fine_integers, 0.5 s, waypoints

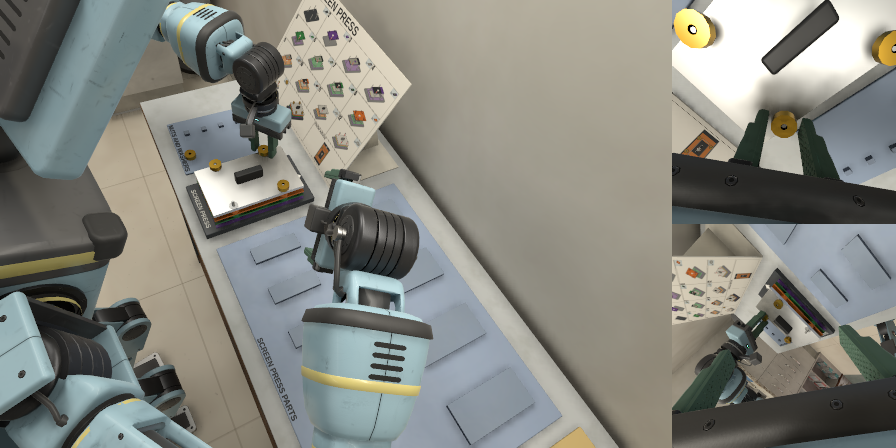R 459 -225 1100, 20 66 -73, -60 -50 -62, 110. L 528 80 923, 1 0 -100, -50 87 0, 32. Base. Camera 219 -501 1631, 39 39 -83, 81 -58 10
45872,-22494,110038,-22259,8622,731,10965,52790,8049,92327,-8068,30287,-27,3232,0,0,0

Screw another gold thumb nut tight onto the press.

45859,-22507,110050,-22261,8620,730,10965,52767,8036,92297,-22214,22219,-59,3231,10,1,0
